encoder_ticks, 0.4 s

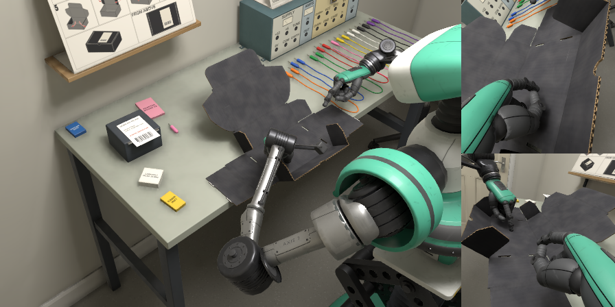R joints 21 55 -7 97 113 -76 -40, 449 -241 908, -20 49 -85, 56 76 32, 0, tips 33 77 95, 29 110 121, 5 40 64, -10 37 59, -22 37 55. L joints 47 46 -54 125 50 -67 14, 430 48 859, 4 0 -100, -64 77 -3, 0, tips 33 -78 94, 29 -110 121, 5 -40 64, -10 -37 58, -21 -37 55. Torso joints 230. Base. Camera -211 848 1862, 53 -50 -68, -69 -73 0
2288,2674,1963,3157,3332,1179,1598,0,33,77,95,29,110,121,5,40,64,-10,37,59,-22,37,55,2587,2576,1433,3467,2611,1290,2204,0,33,-78,94,29,-110,121,5,-40,64,-10,-37,58,-21,-37,55,230,0,0,2048

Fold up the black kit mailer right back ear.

2480,2575,1878,2872,3284,1096,1456,0,33,78,95,29,110,121,5,40,64,-10,37,58,-22,37,55,2596,2563,1416,3450,2612,1260,2197,0,33,-78,95,28,-89,126,5,-40,64,-10,-38,59,-22,-37,55,229,0,0,2048
